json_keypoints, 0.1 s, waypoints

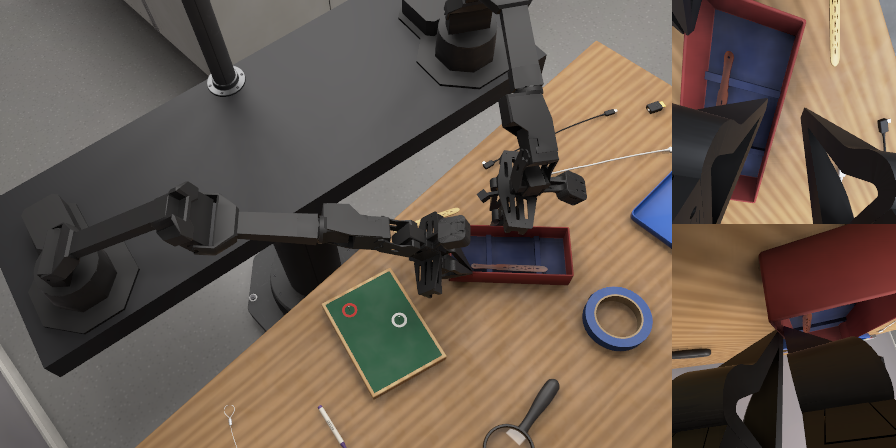R 482 135 52, 48 58 -66, -78 63 -2, 2. L 436 235 86, -13 -16 -98, -80 60 1, 30. Camera 807 -236 1147, -44 18 -88, 55 83 -10
{"right": {"points": [423.9, 65.7, 130.8, 490.2, 128.5, 52.1, 472.9, 142.4, 51.8]}, "left": {"points": [452.5, 254.1, 203.0, 416.6, 250.1, 85.9, 456.3, 220.0, 85.4]}}

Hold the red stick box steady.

{"right": {"points": [424.6, 66.4, 132.0, 489.5, 129.0, 52.1, 474.0, 141.6, 51.8]}, "left": {"points": [458.1, 255.1, 192.8, 422.3, 250.3, 75.7, 461.2, 219.2, 75.7]}}
